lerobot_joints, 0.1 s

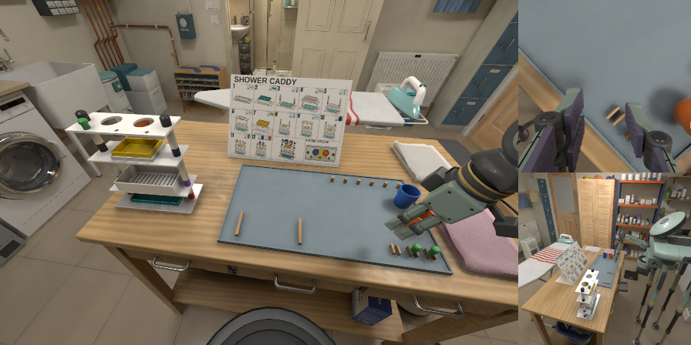R joints 107 95 -63 116 115 -99 -31, 525 -261 125, 17 19 -97, 72 -69 0, 36. Torso joints 606. Base. Head 8 42. Camera 238 12 492, 73 10 -68, 14 -99 0
{"j1.pos": 106.9, "j2.pos": 95.2, "j3.pos": -63.5, "j4.pos": 115.8, "j5.pos": 115.4, "j6.pos": -98.8, "j7.pos": -30.7, "grip.pos": 30, "t1.pos": 606.3, "forward.pos": 0.0, "left.pos": 0.0, "turn_left.pos": 0.0, "pan.pos": 8.1, "tilt.pos": 42.5}

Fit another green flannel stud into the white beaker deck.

{"j1.pos": 108.2, "j2.pos": 93.1, "j3.pos": -66.1, "j4.pos": 111.9, "j5.pos": 111.4, "j6.pos": -99.3, "j7.pos": -36.4, "grip.pos": 30, "t1.pos": 606.5, "forward.pos": 0.1, "left.pos": 0.0, "turn_left.pos": 0.0, "pan.pos": 8.1, "tilt.pos": 42.4}
